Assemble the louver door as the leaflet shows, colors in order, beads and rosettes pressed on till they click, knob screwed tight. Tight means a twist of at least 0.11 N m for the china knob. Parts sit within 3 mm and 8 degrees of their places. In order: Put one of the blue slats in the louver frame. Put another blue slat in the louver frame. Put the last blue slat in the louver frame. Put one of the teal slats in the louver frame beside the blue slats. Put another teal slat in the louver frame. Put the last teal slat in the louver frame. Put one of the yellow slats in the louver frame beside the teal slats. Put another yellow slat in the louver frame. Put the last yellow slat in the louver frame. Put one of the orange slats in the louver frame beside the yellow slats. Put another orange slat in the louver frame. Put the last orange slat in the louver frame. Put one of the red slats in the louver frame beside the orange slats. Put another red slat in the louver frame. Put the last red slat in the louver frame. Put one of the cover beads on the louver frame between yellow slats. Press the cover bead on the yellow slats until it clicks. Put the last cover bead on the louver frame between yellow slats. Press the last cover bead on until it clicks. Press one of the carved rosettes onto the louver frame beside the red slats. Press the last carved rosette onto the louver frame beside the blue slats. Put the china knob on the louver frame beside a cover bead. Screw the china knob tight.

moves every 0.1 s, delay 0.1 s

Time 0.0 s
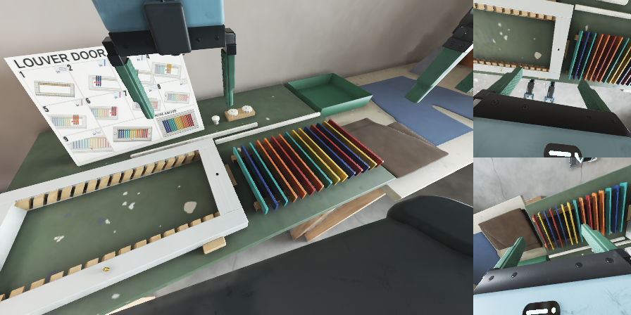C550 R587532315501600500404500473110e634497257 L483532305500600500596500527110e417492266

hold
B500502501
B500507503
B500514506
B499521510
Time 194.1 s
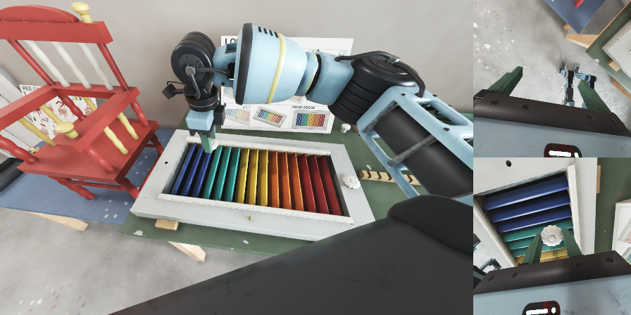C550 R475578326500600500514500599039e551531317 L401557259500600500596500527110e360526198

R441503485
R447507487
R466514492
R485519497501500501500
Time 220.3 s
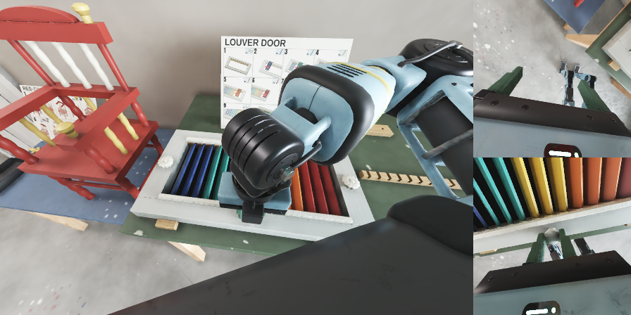C550 R508584280502600499595498469028e575526317 L401557259500600500596500527110e360526198

R499501500501537499500
R499501500500527499500
R499501500500515499500
hold
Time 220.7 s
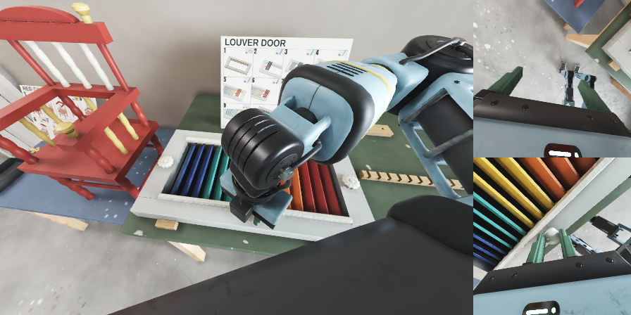C550 R508584280502600499574497433028e575525317 L401557259500600500596500527110e360527198

hold
R500500500500500500500
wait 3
R500500500500500500510
hold
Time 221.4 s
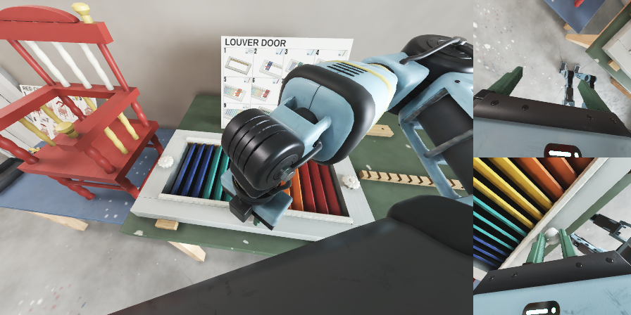C550 R509584280502600499574498432032e575525317 L401557259500600500596500527110e360526198

hold
hold
R499500500500499500500
R499500500499490499500
R499501500499478499500
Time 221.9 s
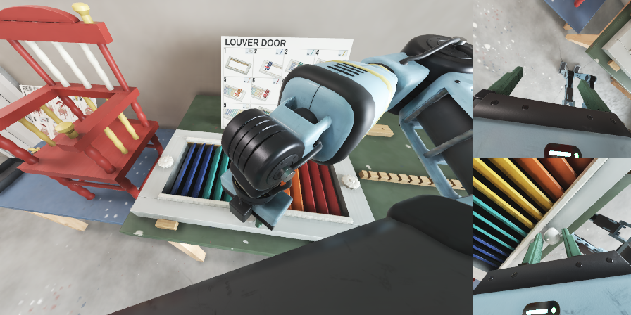C550 R508584280503600499575497434038e574525317 L401557259500600500596500527110e360526198

R500501500499465500500
R501500500499453500500
R500500500499447500500e500504501
R500500500499446501500
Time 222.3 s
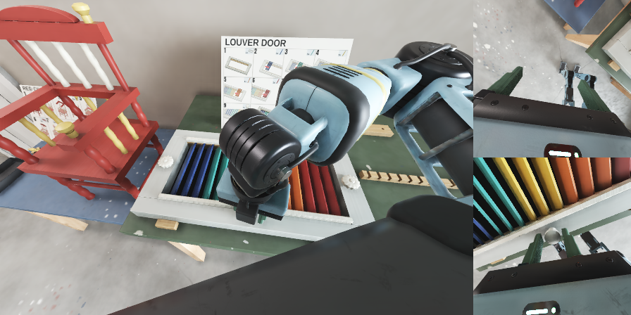C550 R508584280503600498599496488038e574528317 L401557259500600500596500527110e360527198

R500500500499446500500
R500500500499446500500
R500500500499446500500e501504501
R500500500499445500500
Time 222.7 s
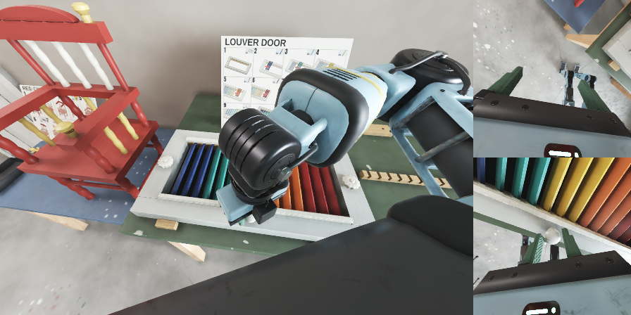C550 R508584280503600499576499565038e574530317 L401557259500600500596500527110e360526198

R500500500499446500500
R500501500498446500500e500504500
R500500500498447500500
R500500500499447500500
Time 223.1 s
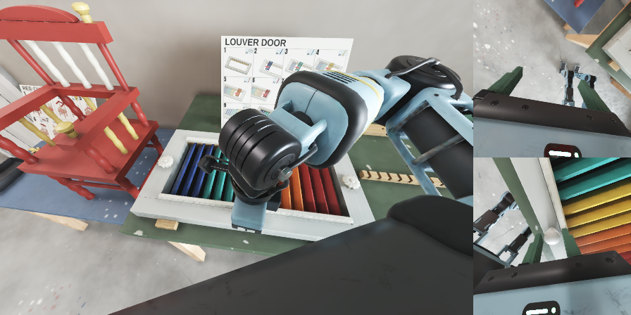C550 R508584280503600498504501600038e574532318 L401557259500600500596500527110e360526198

R500500500499446501500
R500500500499446501500
R500500500499446500500e499502500
R500500500499446500500
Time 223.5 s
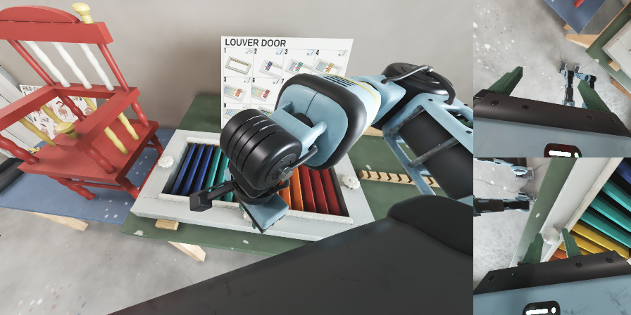C550 R508584280503600499429503571038e574535318 L401557259500600500596500527110e360526198

R500500500499446500500
R500501500498446500500
R500500500498446500500e500503500
R500500500499445500500
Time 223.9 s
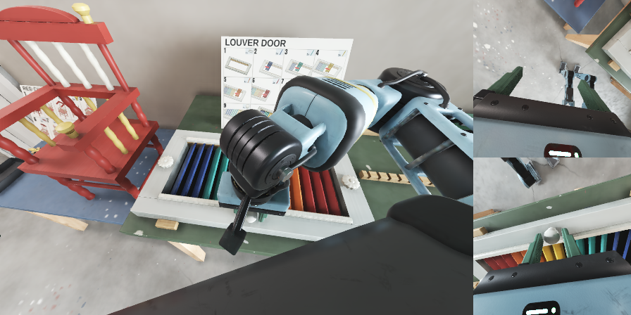C550 R508585280503600498400503497038e574537318 L401557259500600500596500527110e360527198

R500500499499445500500
R500500499499446500500
R500500500499446500500e499502500
R500500500499446500500
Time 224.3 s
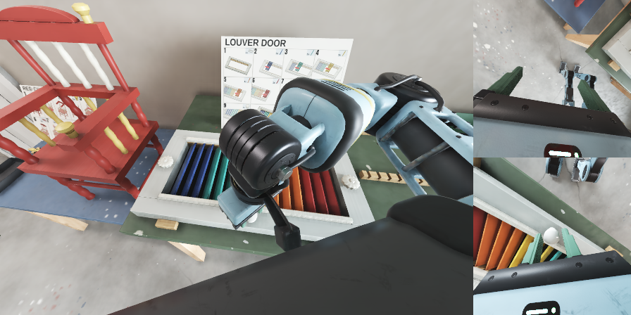C550 R508584280503600498428501431038e573539318 L401557259500600500596500527110e360527198

R500500500499446500500
R500500500499447500500
R500500500499455500500e499501500
R500500500499466500500
